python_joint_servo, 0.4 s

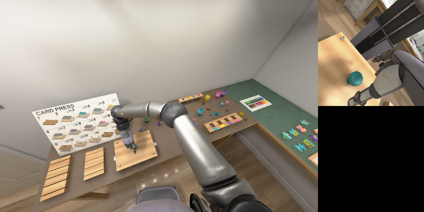R joints 93 -11 61 62 137 92 46, 371 118 913, -2 -2 -100, -95 -30 2, 61, tips 12 -11 103, 13 89 104, 5 36 63, -8 34 55. Torso joints 825. Base. Head -5 49. Camera 129 -7 1495, 66 -6 -75, -9 -100 0
arm.servo_j([1.630, -0.195, 1.064, 1.090, 2.384, 1.603, 0.803])
arm.gripper.move(0.061)
arm.move_thumb(0.012, -0.011, 0.103)
arm.move_index(0.013, 0.089, 0.104)
arm.move_middle(0.005, 0.036, 0.063)
arm.move_ring(-0.008, 0.034, 0.055)
torso.move(0.825)
base.move(0.000, 0.000, 0.000)
head.move(-0.088, 0.850)

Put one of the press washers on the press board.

arm.servo_j([1.629, -0.192, 1.057, 1.079, 2.370, 1.622, 0.761])
arm.gripper.move(0.047)
arm.move_thumb(0.013, 0.000, 0.102)
arm.move_index(0.013, 0.079, 0.103)
arm.move_middle(0.006, 0.036, 0.063)
